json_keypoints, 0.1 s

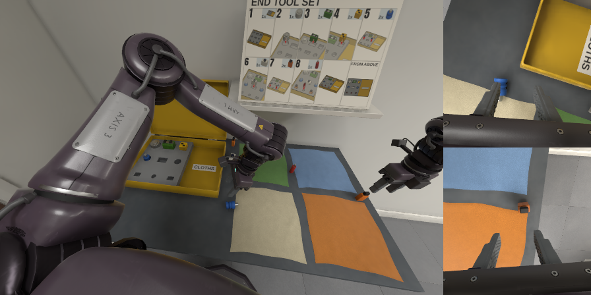R 589 -400 132, 0 0 -100, 38 -92 0, 50. L 415 110 99, -17 32 -93, 89 46 0, 50. Base. Head 22 45. Camera 132 29 608, 65 27 -71, 37 -93 0
{"right": {"points": [588.9, -400.0, 252.5, 575.9, -367.7, 132.4, 602.7, -432.2, 132.5]}, "left": {"points": [434.9, 71.9, 210.9, 446.1, 126.3, 98.9, 383.8, 93.9, 99.0]}, "base": [0.0, 0.0, 0.000], "head": [0.382, 0.784]}

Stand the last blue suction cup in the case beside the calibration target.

{"right": {"points": [588.8, -399.7, 252.7, 575.8, -367.5, 132.6, 602.6, -432.0, 132.7]}, "left": {"points": [429.0, 38.9, 188.6, 433.7, 105.5, 82.9, 371.6, 72.6, 82.7]}}
